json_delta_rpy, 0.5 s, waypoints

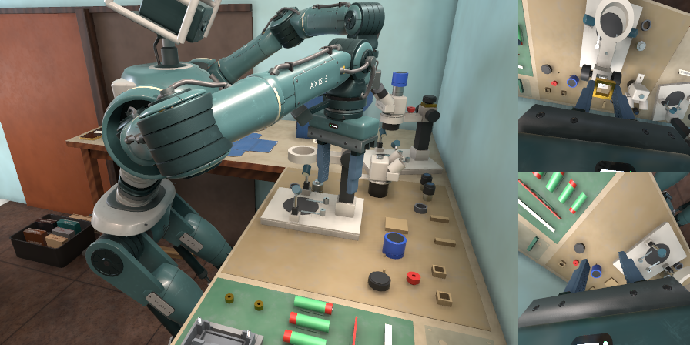R 405 -262 193, 0 0 -100, -73 68 0, 54. L 453 -73 245, -1 0 -100, 21 98 0, 33. Base. Camera 325 -852 472, -9 91 -41, 100 10 -1

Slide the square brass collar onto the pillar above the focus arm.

{"right": {"position": {"x": 0.2, "y": -0.9, "z": 0.1}}, "left": {"position": {"x": 2.6, "y": -5.8, "z": -18.0}, "rotation": {"roll": -0.1, "pitch": -0.1, "yaw": 0.0}, "grip": 0.00}, "base": {"forward": -0.1, "left": 0.0, "turn_left": 0.0}}
